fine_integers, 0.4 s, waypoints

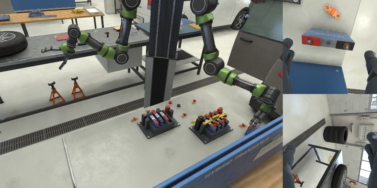R 337 -671 389, 44 -76 -47, 24 -41 88, 126, tips 0 -75 146, 12 74 147, -12 74 147. L 308 690 126, 0 0 -100, -69 73 0, 126, tips 0 75 146, 12 -74 147, -12 -74 147. Base. Camera 1259 94 911, -79 -15 -60, -20 98 3
33689,-67123,38916,20055,5414,3180,12610,0,-7486,14558,1152,7369,14672,-1151,7369,14672,30752,68960,12599,11608,-29130,35,12610,0,7496,14558,1152,-7390,14674,-1152,-7436,14667,0,0,0

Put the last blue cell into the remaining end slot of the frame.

33694,-67102,38925,20062,5412,3183,12610,0,-7483,14560,1151,7360,14675,-1152,7360,14675,30968,68887,8184,11507,-29246,9,12610,0,7409,14559,1151,-7357,14614,-1152,-7516,14634,0,-4,-1
